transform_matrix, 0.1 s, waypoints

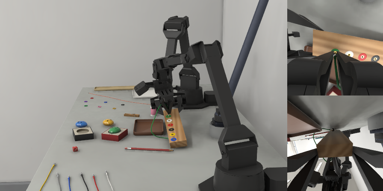R 190 -99 73, -2 98 -18, -99 1 14, 60. L 205 -48 89, -14 -21 -97, -13 97 -19, 6. Camera 333 1450 527, -2 -97 -24, -100 3 -2
right matrix: -0.139 -0.990 -0.017 0.190 -0.183 0.009 0.983 -0.099 -0.973 0.140 -0.183 0.073; gripper: 0.060
left matrix: -0.981 -0.130 -0.141 0.205 -0.100 0.974 -0.205 -0.048 0.164 -0.187 -0.969 0.089; gripper: 0.006

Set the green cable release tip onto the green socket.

right matrix: -0.138 -0.990 -0.015 0.189 -0.190 0.012 0.982 -0.099 -0.972 0.138 -0.190 0.073; gripper: 0.055
left matrix: -0.981 -0.131 -0.142 0.205 -0.101 0.974 -0.201 -0.049 0.165 -0.183 -0.969 0.092; gripper: 0.001
